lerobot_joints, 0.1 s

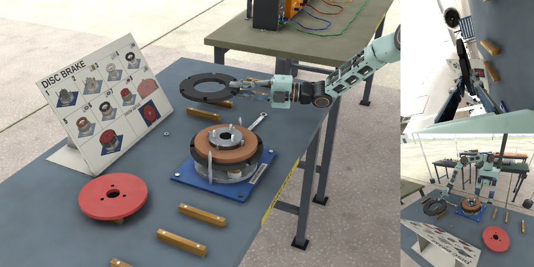R joints 46 86 24 61 -75 -55 113, 800 -244 98, 96 28 0, 0 1 -100, 14. Torso joints 397. Base. Camera 274 969 758, 41 -74 -53, -88 -47 -3
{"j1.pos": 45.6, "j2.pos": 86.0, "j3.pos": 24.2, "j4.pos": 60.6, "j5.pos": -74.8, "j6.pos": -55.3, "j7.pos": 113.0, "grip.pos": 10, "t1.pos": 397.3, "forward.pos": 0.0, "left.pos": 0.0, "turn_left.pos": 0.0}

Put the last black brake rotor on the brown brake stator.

{"j1.pos": 48.0, "j2.pos": 80.2, "j3.pos": 27.1, "j4.pos": 73.5, "j5.pos": -69.0, "j6.pos": -55.6, "j7.pos": 103.4, "grip.pos": 0, "t1.pos": 397.5, "forward.pos": 0.2, "left.pos": -0.1, "turn_left.pos": 0.0}
